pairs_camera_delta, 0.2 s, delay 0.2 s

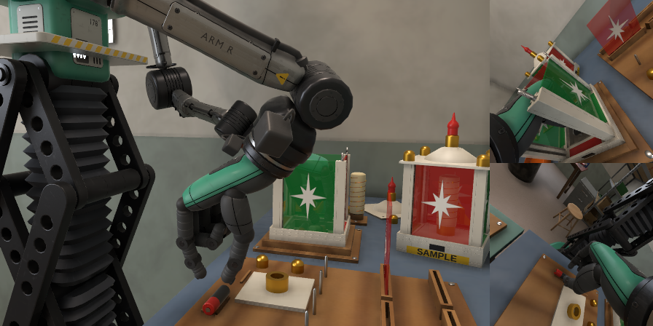R -35 119 438, -1 98 22, -95 -8 31, 8, tips 15 30 124, 15 63 125, 6 43 74, -10 40 66, -21 39 60. L 133 91 688, 30 94 16, -91 23 34, 0, tips 15 -36 125, 16 -58 126, 6 -44 74, -10 -40 66, -22 -39 59. Base. Camera 1028, 0 -99 -13

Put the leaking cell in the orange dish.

R: position x=+0 y=+0 z=+0 grip=+1 thumb thumb_x=+0 thumb_y=+0 thumb_z=+0 index index_x=+0 index_y=+0 index_z=+0 middle middle_x=+0 middle_y=+0 middle_z=+0 ring ring_x=+0 ring_y=+0 ring_z=-1 little little_x=+0 little_y=-1 little_z=-1 | L: position x=-3 y=-2 z=+2 rotation rx=+0.5 ry=-0.3 rz=+2.0 grip=-1 thumb thumb_x=+0 thumb_y=+0 thumb_z=+0 index index_x=+0 index_y=+0 index_z=+0 middle middle_x=+0 middle_y=+0 middle_z=-1 ring ring_x=+0 ring_y=+0 ring_z=+0 little little_x=+0 little_y=+0 little_z=+0 | base forward=+0 left=+0 turn_left=+0.0
